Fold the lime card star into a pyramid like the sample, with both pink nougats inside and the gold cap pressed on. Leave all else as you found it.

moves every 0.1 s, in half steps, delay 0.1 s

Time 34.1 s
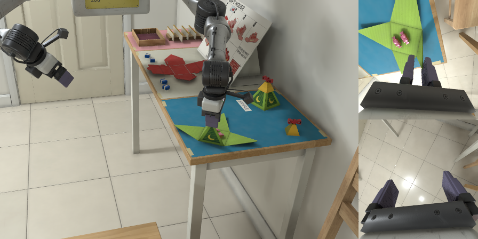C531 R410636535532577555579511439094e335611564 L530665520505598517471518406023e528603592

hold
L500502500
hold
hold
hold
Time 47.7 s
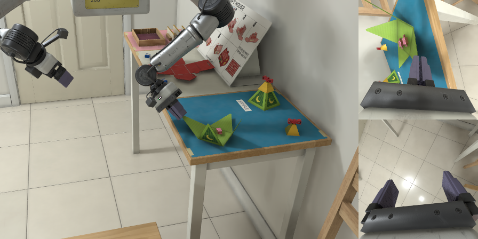C531 R410636535532577555579511439094e335611564 L508676548569564466443577528002e533595593

L520472507511508518500
R506502502501502498500 L521474521521516534500e572454542
R532512509508512497500e502504501 L525476530524522540500e582452556
R562526517517522493500e520528502 L523478534525526538500
R587536523522532487500 L519482536526530537500
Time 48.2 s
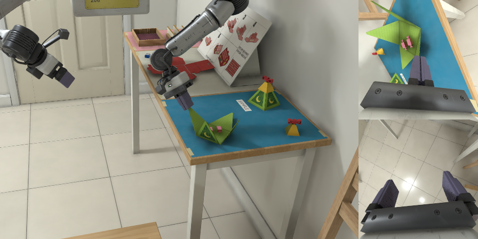C531 R413637536535576555577511437094e336612564 L514668551550580468433560544001e548585602

R601544527524538484500 L518486534528532535500
R608544528526542483500 L518490531530532532500
R609544527526542480500 L516492527532532528500
R608544525524540479500 L514494523533532526500
R608544525523540477500 L513496522534532525500
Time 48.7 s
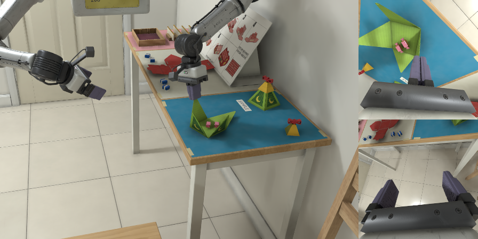C531 R440649542564556553553519417094e345627567 L519664560515597483437523574001e563579617

R609542524521542473500 L511498518536534523500
R609542524518542473500 L507502514537534522500
R606544524518540473500e551570542 L502504510539532519500
R605544523515538473500 L500506506539530516500
R605544520510532477500 L499510502542528513500
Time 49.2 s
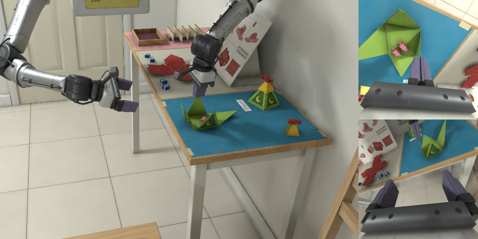C531 R469660549590528533525527407094e357646576 L521664564494598516462483591001e564582618

R605542520506524481500 L497514500543526511500e453528448
R595538516504514490500 L495512496539520510500e453528453
R577530512 L497510495529514507500e461528463
R543516506 L498508496516508503500e476516479
R514506502
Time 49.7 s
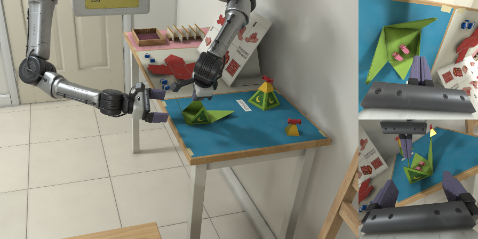C531 R495671554598514517512531406094e379658586 L520667564490585551484448584001e553589607

L499500502501500498500
L500500500
hold
R503500500
R526504504503502500500
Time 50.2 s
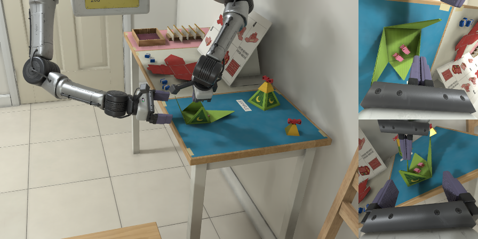C531 R497672554598514517512531406094e380658586 L520667564491584554485446583001e552590606

R552510508506502500500
R573510511
R580508512503502500500
R574506512 L500500500
R566504513
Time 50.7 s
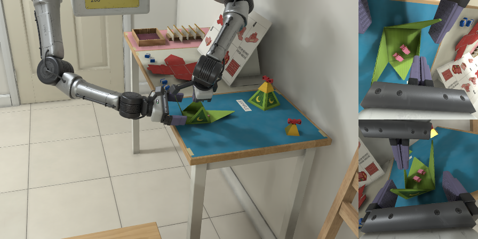C531 R511674556598513516511534406094e395658588 L521667564491584554485446583001e552590606

R557500510
R546500508
R526500510492498501500 L498496506493500499500
R508500512483498498500 L496494510483500498500
R501500514477498496500 L497492516479500497500
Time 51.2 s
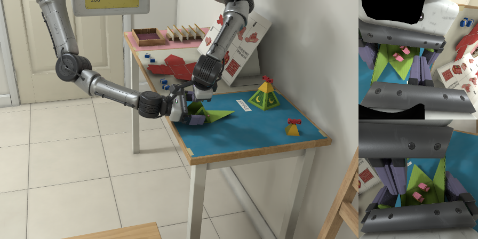C531 R525674559598514516511532406094e409655590 L520667564491585552485448584001e553589606

R504502517474496496482 L497492519477500496500
R508500518474496496500 L497490519474500496500
R511498518476496495500e502502504 L498492517474500496500e529474531
R510500516480498496500 L500494516480500496500
R508500512481498497500 L498496511484500497519
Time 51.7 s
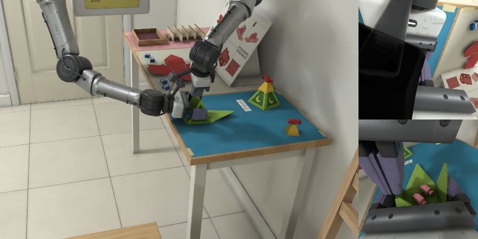C531 R526674564598513516515509402081e409656592 L519665569495595531484469594001e561583615

R505502507 L496498507490500499500
hold
hold
hold
hold
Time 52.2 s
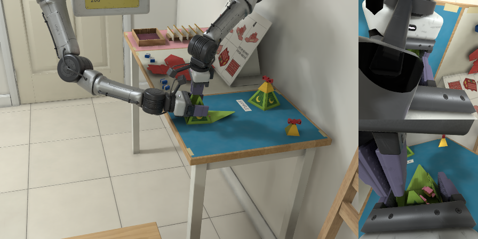C531 R527674566598513516516501401076e409656593 L519664571496597523484477596007e564581618

hold
hold
L524486503
L554476505
L583490506494500498500
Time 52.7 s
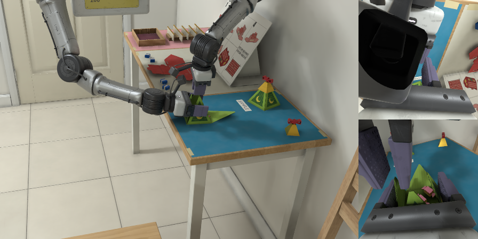C531 R527674565598513516516501401076e409656593 L523662571496597523484476596020e565581619

L597514505487500497480e533500550
L598534506484500497500e532508552
L595546504483500498500e529522549
L594554502483500498500e521528540
L589556501483500495500
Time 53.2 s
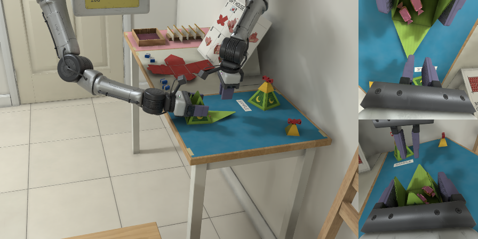C531 R528674565598513516516501401076e409656593 L548669572498599511483489598016e573582632

L577552501484500497500
L561544500489500498500
L534526501493500499500
hold
L500500500498500499500
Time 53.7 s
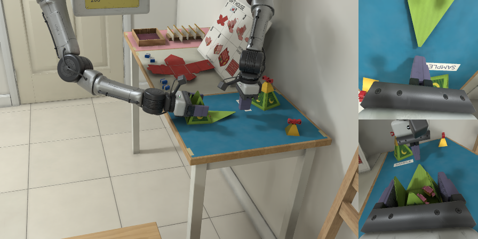C531 R528674565598513516516500401076e409656593 L564680572499600501483499599000e576589639

hold
L500500500
L498504499
L492520493
L485534490
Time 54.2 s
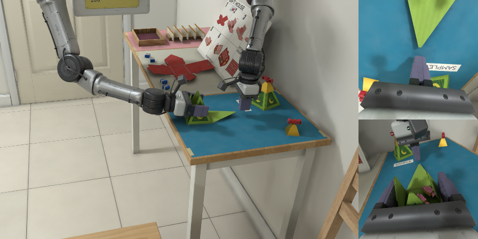C531 R528674565598513516516500401076e409656593 L564681572500600500483500599000e576589639

L481526491
L483508495
L489488498
L491478498e502482501
L490474496e502478501
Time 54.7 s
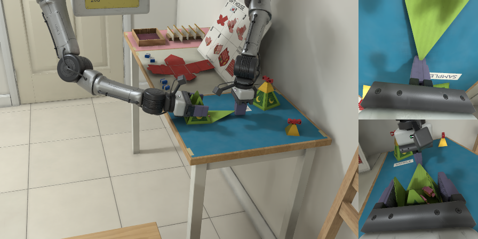C531 R527674565598513516516500401076e409656593 L560684570500600500483500599000e575591636

L487472497
L483468498
L480464498
L473460495
L464460492
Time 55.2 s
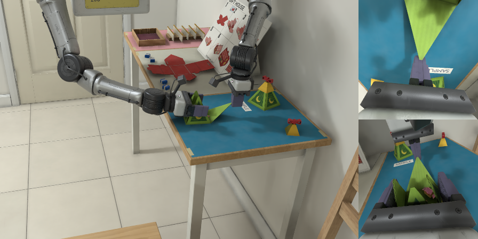C531 R527674565598513516516501401076e409656593 L555675570500600500483500599000e575586636

L457462491
L451466492
L447474491e489480479
L444482491
L444492491
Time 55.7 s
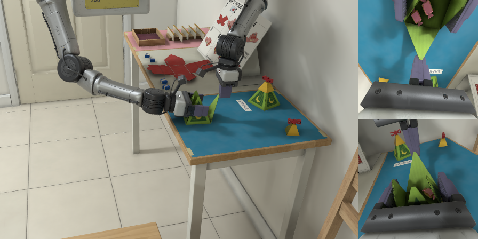C531 R528674565598513516516500401076e409656593 L544666568500600500483500599000e574582633

L448504492
L458520493
L468530494
L477532496
R502500501500500500494 L486528498
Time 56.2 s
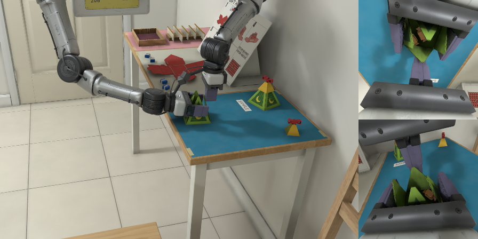C531 R527674565598513516516500401076e409657593 L531670565500600500483500599000e570583626

L490522499
L494516500
R500500500 L497510500
hold
hold
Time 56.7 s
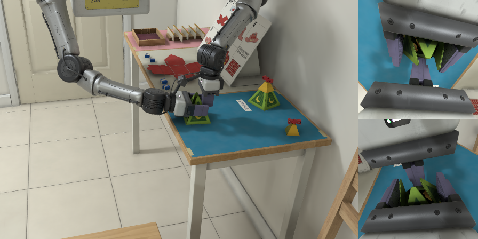C531 R528674566598514516516500401070e409657593 L529674565500600500483500599000e568586624

R500500500500500500493
hold
R500500500500500500493
hold
hold
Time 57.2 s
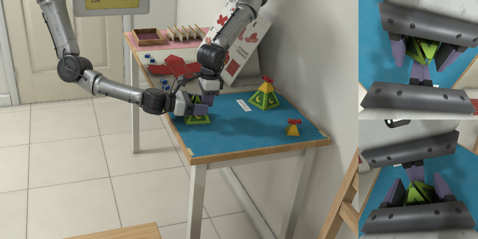C531 R528674566598514516516500401061e409657593 L529674565500600500483500599000e568586624

R500500500500500500493
hold
hold
L524482503
L554464502500502497530e516472527
L582464495501504493500
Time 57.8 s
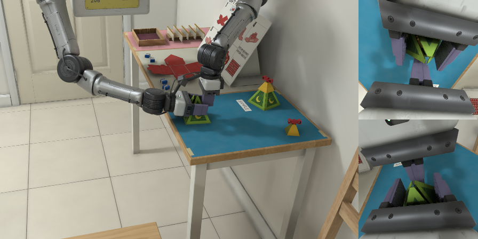C531 R527674565598514516516500401061e409657593 L531673565500600500483500599000e569586625

L598474482502506489500
L606486473503508484500
L607492466502510480500
L608494465503510479500e490498484
L610496463503510479500e487498481
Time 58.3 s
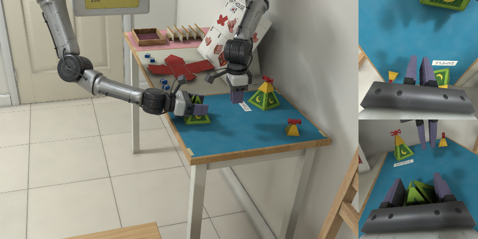C531 R528674566598514516516500401061e409656593 L557667560512599501490500599016e571582629

L608496462500512479500e487506478
Re502500501 L608496462500512479500e489520482
L608496462500510479500e485528481
L605496465500510479500
L594496468499510480500
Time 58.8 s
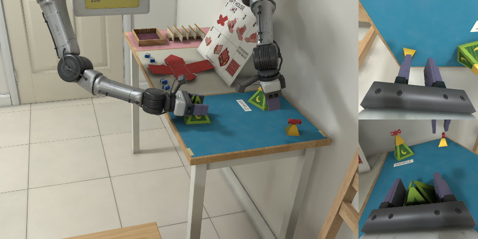C531 R528674566598514516516501401061e409656593 L587665550530595501499499600030e568586623

L576496471498508485500
L544500483498504490500
hold
hold
hold
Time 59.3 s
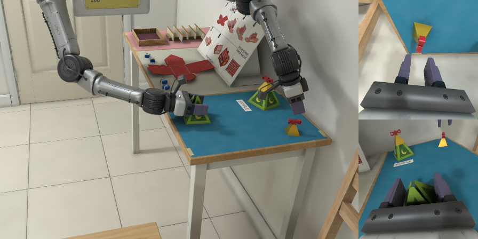C531 R528674566598514516516500401061e409656593 L603665545540591498505500600030e564591618

hold
hold
L500530500500504500500
L500556500500506500500
L497556500
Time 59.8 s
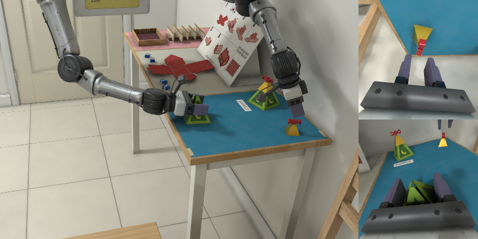C531 R528674565598513516516500401061e409656593 L603669545541591497507500600030e563592618

L499536502
L500518500
hold
hold
L500500500500500500477
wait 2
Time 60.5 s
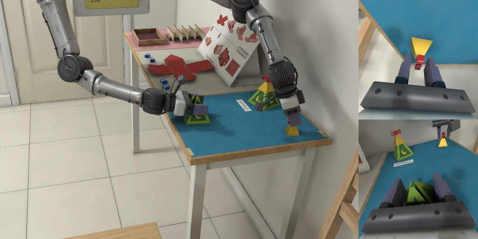C531 R528674566598514516516500401061e409656593 L603676545541591497507500600030e561598616

hold
hold
hold
hold
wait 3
L502468501
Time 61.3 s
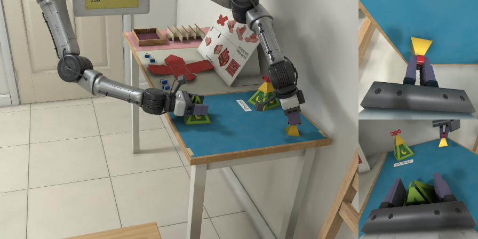C531 R528674566598514516516500401061e409656593 L603676545541591497507500600012e561598616

L500434500e519450514
L496408502500504500500e527434521
L483400504502508501500e529430534
L453412512502522501500e534434546
L423438518500536500500e535442557
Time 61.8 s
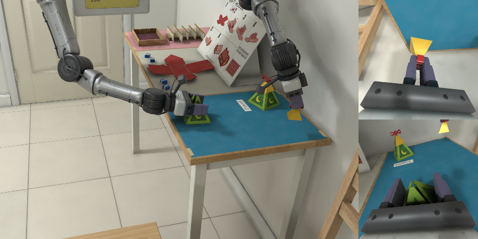C531 R528674565598513516516500401061e409656593 L601658545541591496511500599012e566585621

L400466524500546500500e529454552
L388488524502552501500
L385500525502554501500
L385502525500554503500
L384504526500554503500
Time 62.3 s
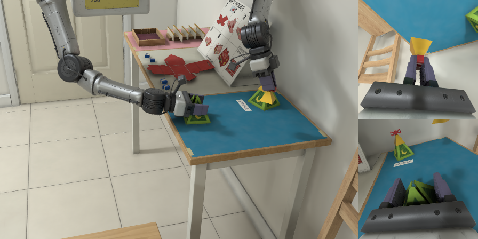C531 R528674565598514516516500401061e409656593 L575648551536591480551500586012e574575634

L384504526500554500500e505492512
L384504526500554500500e500490503
L383504525502554501500e497492495
L384502526502554501500e495496490
L387502526502554501500e490496481
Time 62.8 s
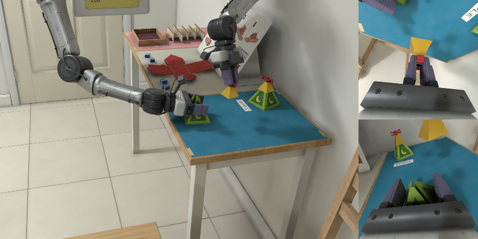C531 R528674566598514516516500401061e409657593 L544649558521591465586500551012e575573637

L397502524502548501500
L416502520499538502500
L453502512499522502500
R500500500
hold
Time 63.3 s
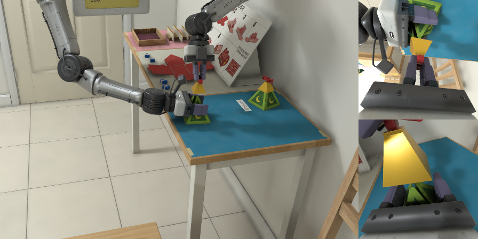C531 R528674565598514516516500401061e409656593 L521649564507591460599500516012e573572632

hold
L498514499
L498528499
L498528499
L500520500
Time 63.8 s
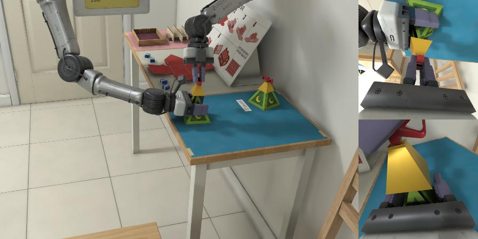C531 R528674565598514516516500401061e409656593 L520652564506591460599500515012e572574632

L500516500
R500500500500500500523 L500514500
L500508500
hold
hold
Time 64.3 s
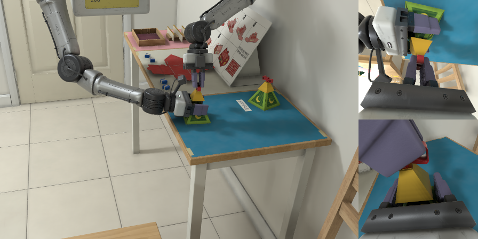C531 R528674565598514516516500401065e409656593 L520656564506591460599500515012e572576631

hold
hold
hold
hold
R481498497500500500510 L500504500
R460496494 L500508500
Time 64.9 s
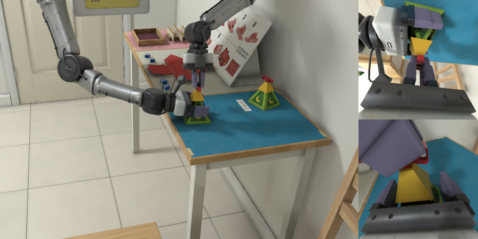C531 R527674565598513516516500401084e409656593 L520656564506591460599500515012e572576631

R441494491 L498514499
R434490490 L498518499
R433482492 L500518500
R436476491 L502516501
R437470490 L500514500
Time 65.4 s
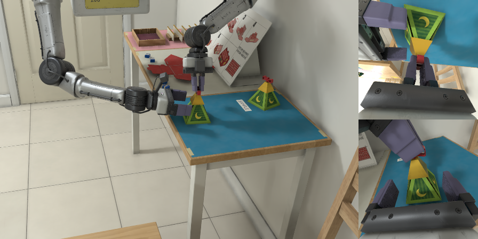C531 R511671563598514516516500401094e393659590 L520660564506591460599500515012e572578630

R440466490e435492477 L500512500
R448468492e443488480 L500512500
R457476494 L500516500
R474486499
hold
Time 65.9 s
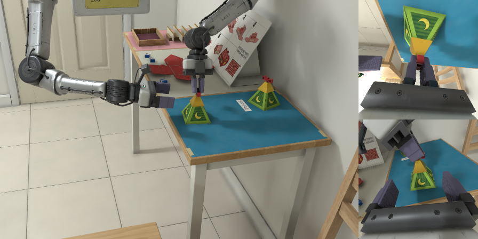C531 R497663561598514516516500401094e377657585 L520661564506591460599500515012e571580629

hold
hold
L500508500501498498500
L500502500
L500496500
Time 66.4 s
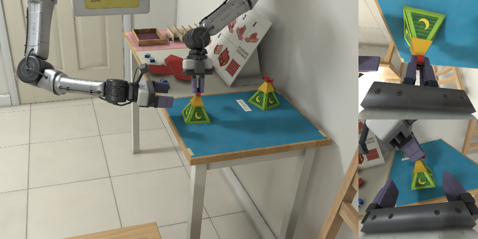C531 R497663561598514516516500401094e376657585 L520661564507591460599500515012e571580629

L500490500
L500490500
hold
hold
R500500500
hold
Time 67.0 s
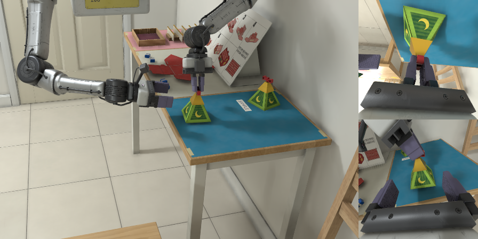C531 R497663561598514516516500401094e376657585 L520660564507591460599500516012e571579629

L501506498
L500510500500500500519
L500508500
hold
hold
hold
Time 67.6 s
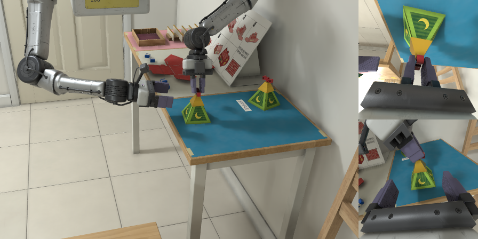C531 R497663561598514516516500401094e376657585 L520661564507591460599500516021e571580629

hold
L500496500
L500478500
L500454500e502468507
L500434500
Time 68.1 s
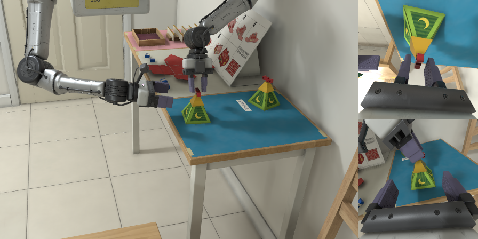C531 R497663561598514516516500401094e376657585 L520659564507591460599500516031e571578629

L500424500
L500430500
L500442500
L500468500
L500490500
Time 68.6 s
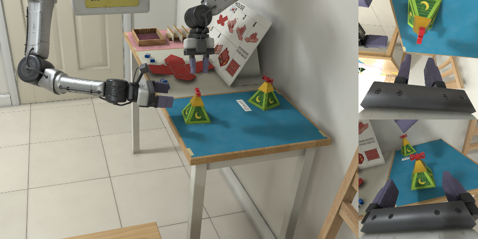C531 R497663561598514516516501401094e376657585 L520642564507591460599500516031e573568634

hold
hold
hold
hold
hold
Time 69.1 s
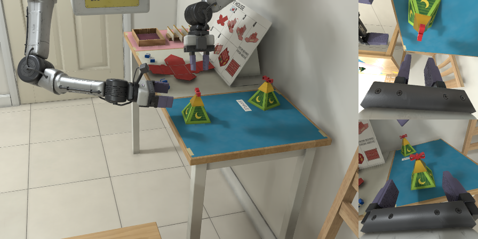C531 R497663561598514516516500401094e376657585 L520640564507591460599500516031e573568634

hold
hold
hold
hold
hold
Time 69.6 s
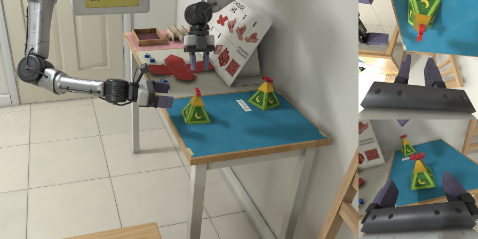C531 R497663561598514516516500401094e376657585 L520640564507591460599500516031e573568634

done
